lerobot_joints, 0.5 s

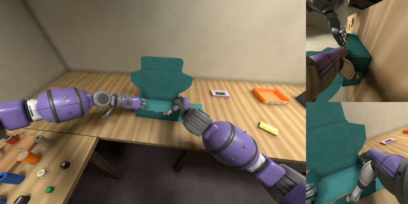R joints 47 38 -44 125 -2 -74 114, 526 -102 67, 49 52 -70, 74 -67 2, 96, tips 14 -21 117, 22 116 119, 4 116 119, -12 116 117. L joints 97 49 -97 96 110 -17 -93, 563 81 30, 65 -19 -73, 20 98 -8, 11, tips 16 -34 124, 21 -60 125, 4 -61 125, -12 -61 120. Torso joints 439. Base. Head 0 46. Camera 163 0 473, 69 0 -72, 0 -100 0
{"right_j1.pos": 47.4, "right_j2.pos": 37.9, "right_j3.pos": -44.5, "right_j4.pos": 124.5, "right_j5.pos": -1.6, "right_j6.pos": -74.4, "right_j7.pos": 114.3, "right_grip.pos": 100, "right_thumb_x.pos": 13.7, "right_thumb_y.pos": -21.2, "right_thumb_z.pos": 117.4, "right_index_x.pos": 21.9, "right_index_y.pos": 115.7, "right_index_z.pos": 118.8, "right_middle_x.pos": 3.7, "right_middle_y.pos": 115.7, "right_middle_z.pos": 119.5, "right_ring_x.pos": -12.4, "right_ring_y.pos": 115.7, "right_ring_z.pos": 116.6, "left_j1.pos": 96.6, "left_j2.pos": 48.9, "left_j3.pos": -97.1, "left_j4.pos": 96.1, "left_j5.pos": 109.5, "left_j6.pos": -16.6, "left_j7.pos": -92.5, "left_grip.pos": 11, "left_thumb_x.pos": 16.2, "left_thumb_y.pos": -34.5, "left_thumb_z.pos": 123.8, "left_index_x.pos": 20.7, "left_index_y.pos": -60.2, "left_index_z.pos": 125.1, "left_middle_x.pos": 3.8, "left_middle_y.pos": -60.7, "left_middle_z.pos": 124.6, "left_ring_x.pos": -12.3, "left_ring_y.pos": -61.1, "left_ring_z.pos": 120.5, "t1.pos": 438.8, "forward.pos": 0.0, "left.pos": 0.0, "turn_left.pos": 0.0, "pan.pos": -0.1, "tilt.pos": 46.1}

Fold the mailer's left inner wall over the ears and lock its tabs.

{"right_j1.pos": 48.1, "right_j2.pos": 35.7, "right_j3.pos": -44.9, "right_j4.pos": 123.0, "right_j5.pos": -1.7, "right_j6.pos": -75.9, "right_j7.pos": 114.5, "right_grip.pos": 100, "right_thumb_x.pos": 20.4, "right_thumb_y.pos": -19.0, "right_thumb_z.pos": 118.4, "right_index_x.pos": 14.4, "right_index_y.pos": 108.6, "right_index_z.pos": 120.3, "right_middle_x.pos": 4.7, "right_middle_y.pos": 113.7, "right_middle_z.pos": 120.0, "right_ring_x.pos": -12.3, "right_ring_y.pos": 116.3, "right_ring_z.pos": 116.5, "left_j1.pos": 94.0, "left_j2.pos": 49.3, "left_j3.pos": -93.4, "left_j4.pos": 94.8, "left_j5.pos": 112.5, "left_j6.pos": -19.2, "left_j7.pos": -98.1, "left_grip.pos": 18, "left_thumb_x.pos": 13.3, "left_thumb_y.pos": -31.9, "left_thumb_z.pos": 122.6, "left_index_x.pos": 21.2, "left_index_y.pos": -65.2, "left_index_z.pos": 124.8, "left_middle_x.pos": 3.7, "left_middle_y.pos": -65.7, "left_middle_z.pos": 124.7, "left_ring_x.pos": -12.3, "left_ring_y.pos": -65.6, "left_ring_z.pos": 121.5, "t1.pos": 438.6, "forward.pos": 0.0, "left.pos": 0.0, "turn_left.pos": 0.0, "pan.pos": 0.0, "tilt.pos": 46.1}
